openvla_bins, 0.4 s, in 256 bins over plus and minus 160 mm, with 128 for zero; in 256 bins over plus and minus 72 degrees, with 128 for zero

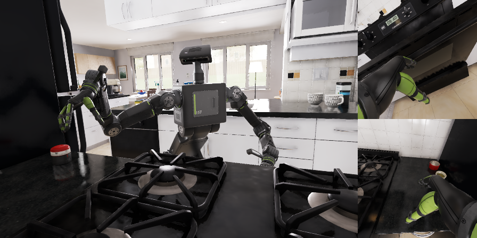R -321 17 701, 39 90 -21, -67 12 -73, 96, tips 15 -12 123, 21 106 124, 4 106 125, -13 107 122, -28 104 102. L 376 337 976, -28 95 -11, 38 21 90, 96, tips 15 12 123, 21 -106 124, 4 -101 127, -13 -107 122, -28 -104 102. Camera 1184, -5 -98 -19

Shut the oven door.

89 143 137 147 121 145 255 128 128 128 128 128 128 128 128 128 128 128 128 128 128 128 105 110 72 130 127 127 255 128 128 128 128 128 128 127 125 128 128 128 128 128 128 128
